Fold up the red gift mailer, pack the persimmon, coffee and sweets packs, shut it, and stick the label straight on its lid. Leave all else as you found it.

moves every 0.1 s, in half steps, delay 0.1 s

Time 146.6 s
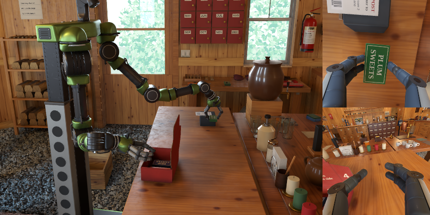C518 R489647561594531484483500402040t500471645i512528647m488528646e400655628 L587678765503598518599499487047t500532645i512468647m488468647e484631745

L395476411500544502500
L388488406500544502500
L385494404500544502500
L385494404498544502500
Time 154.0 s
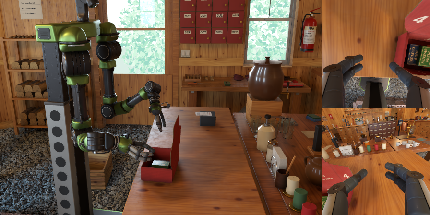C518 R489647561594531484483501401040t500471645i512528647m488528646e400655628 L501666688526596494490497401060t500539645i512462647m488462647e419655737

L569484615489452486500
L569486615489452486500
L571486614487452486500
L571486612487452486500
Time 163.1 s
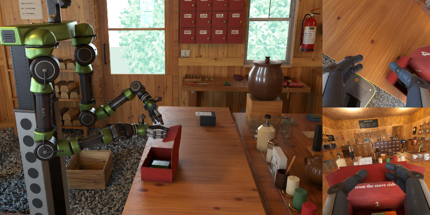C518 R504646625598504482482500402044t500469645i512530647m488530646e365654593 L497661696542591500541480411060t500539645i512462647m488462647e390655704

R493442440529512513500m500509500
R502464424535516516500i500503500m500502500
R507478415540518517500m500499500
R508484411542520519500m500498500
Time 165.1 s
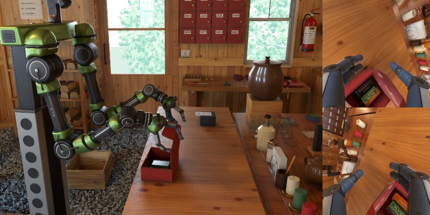C518 R516643574565574485426558465060t500461645i512537647m488539647e391653592 L528653678552584488563452439060t500539645i512462647m488462647e409654703

R530548509529512513500 L567480455480478491500
R515526503516506507500
R502508502
hold
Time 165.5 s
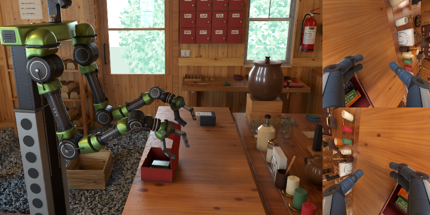C518 R521651575559581493420557479060t500461645i512537647m488539647e397652591 L539650671557581486567444452060t500539645i512462647m488462647e417652700

hold
hold
hold
R501498516 L494500481
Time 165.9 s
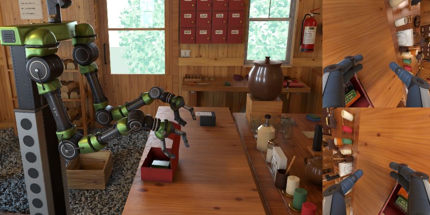C518 R521650575559581493420557479060t500461645i512537647m488539647e397652591 L539650671557581485567444452060t500539645i512462647m488462647e417652700

R502498532 L488498466
R497498537 L483498460
R492500532 L479498471498500500500
R480502522507496503500 L472502483495504505500
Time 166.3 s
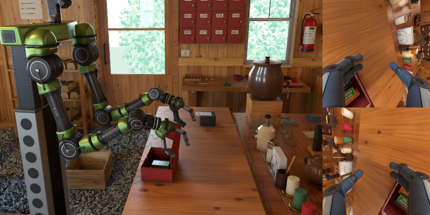C518 R521650580559581493420557479060t500461645i512537647m488539647e397652592 L537650666557581486567444452060t500539645i512462647m488462647e417652700

R471504518511492506500 L466504490492508510500t500499500i500501500
R463510521519484513500t500504500i500497500m500496500 L457508489487516519500t500495500i500504500m500504500
R460514528524478518500t500509499i500493499m500491499 L453512486484522525500t500490499i500507499m500509499
R462516535529476523500t500517497i500487498m500484498 L449516477483524531500t500483496i500513498m500516498
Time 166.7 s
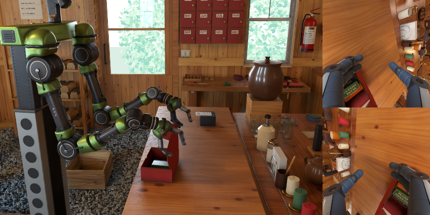C518 R517651583556583501419554478059t500463645i512537647m488541647e395653592 L532651665551583479568446450058t500537646i512464647m488459647e415652700

R465516541529476525500t500519495i500485497m500481497 L452516470484524533500t500482495i500515497m500520497
R468514547531476525500t500516495i500486497m500481497 L453514464480524534500t500504501i500499501m500504501
R471512550532476521500t500492502i500504501m500499501 L456512461477524531500t500508503i500496502m500501502
R473510554524476510500t500487504m500504502 L456510457479524518500i500494502m500497502
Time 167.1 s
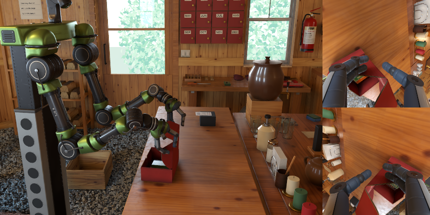C518 R511654590542588521416547474024t500482641i512521644m488525644e397652591 L524654661532588465569453445036t500525643i512473646m488471646e417652701

R471512554515476495500t500488504i500508502 L453512456486524501500t500503501i500499500m500500501
R462518550507476480500i500503501m500503502 L447516465489524484500
R454524539502478469500m500501501 L443522476489522472500m500501500
R448530526499480464500t500504500i500498500m500497500 L441530490486520466500t500496499i500503499m500504499
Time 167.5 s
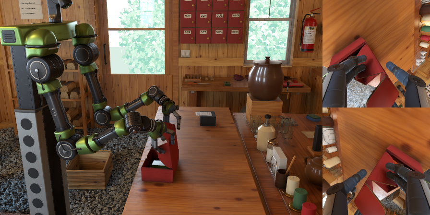C518 R506656598541585534421551466044t500469645i512529646m488531647e394653591 L517656654526585454562449440045t500531645i512470646m488468647e414653701

R446536516501484461500t500506499i500496500m500494499 L443538500485516464500t500494499i500504500m500505499
R449544511499486464500 L448544505486514466500i500504500
R454552506500486467500m500495499 L455550508488514468500
R460558503497486470500t500500501i500501500m500499500 L463556509493514471500t500499500i500501500m500502500
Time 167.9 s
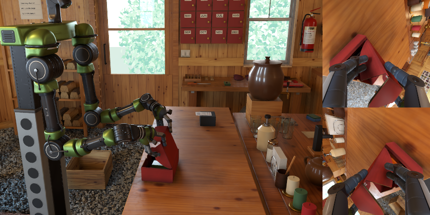C518 R498662602554575538437566459039t500472645i512526646m488529647e378655595 L508662654537575445545434439038t500527645i512474646m488471646e399655704

R467558500494484477500t500497500i500503500m500502500 L469556508498516476500t500502500i500497500m500501500
R475548498488482492500 L477546508510518488500t500504500i500496500m500499500
R483534495481480509500 L483532507523520502500t500504500m500498500
R487522494474480523500 L489520508533520512500t500503501
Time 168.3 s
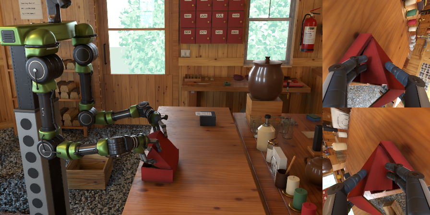C518 R494670602558571540448570451043t500469645i512528646m488531647e370655597 L503670656540571442531430436041t500530645i512472646m488471646e390655705

R490516492471480530500t500501500 L493516507538520517500t500502501
R490516492469480530500 L495516507540518517500
R494516491471482530500t500501500i500499500m500498500 L497514507539518515500
R495512493478488522500t500505499i500496499m500496499 L496510503528512511500t500499500
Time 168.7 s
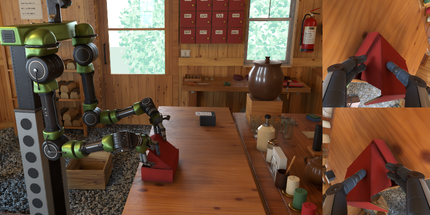C518 R492673601542584534446553435045t500468645i512529646m488531647e377655595 L502674657528584454528447420046t500533646i512471646m488470646e397655704

Rm500496499
Rt500501500i500502500m500501500 L498502500t500498500
R498500498t500500501i500504501m500502501
Lt500498500
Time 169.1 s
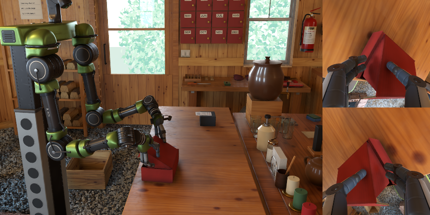C518 R491675600534589529445544429043t500468645i512527646m488529646e381655594 L502675658522589461526456414046t500533646i512471646m488470646e401655704

Rt500501501 Lt500498500
R491486498t500492501i500510500m500509500
R480462493498502502500t500480500i500518500m500517500 Lt500497499
R465446500495510507500t500476499i500519500m500518500
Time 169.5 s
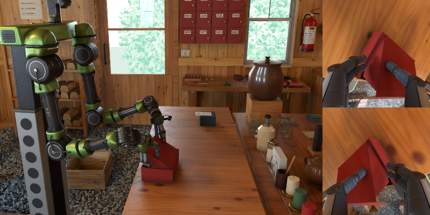C518 R491674600534590529444544429052t500465646i512534647m488534647e382655594 L502675658522589461526456414045t500532646i512471646m488470646e402655704

R455444518491518516500t500486499
R448454540488528525500t500496499
R445462553487532529500t500502500
R448468558487534529500
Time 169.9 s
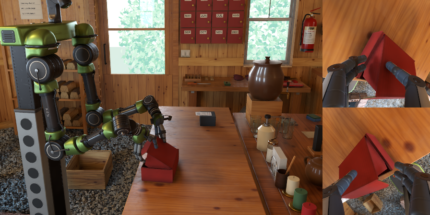C518 R484666603528594521434534434085t500447645i512549647m488549647e379655595 L502675658522589461526456414044t500531645i512471646m488470646e402655704

R457474563487532529500 Lt500499500
R474484570488528525500
R494494576491522520500
R510504577494516513500
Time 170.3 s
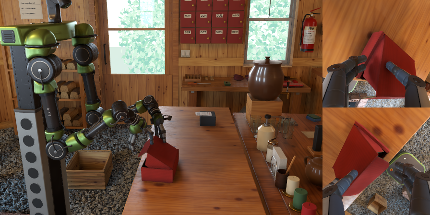C518 R478662614516598509419518445084t500449646i512550647m488549647e379655596 L502675658522589461526456414044t500531645i512471646m488470646e402655704

R518512576496512511500
R521520559497508507500 L509492496504504501500t500508500i500491500m500492500
R521526535 L533480490509510502500t500515500i500486500m500487500
R517526513 L555478480513518504500t500517500
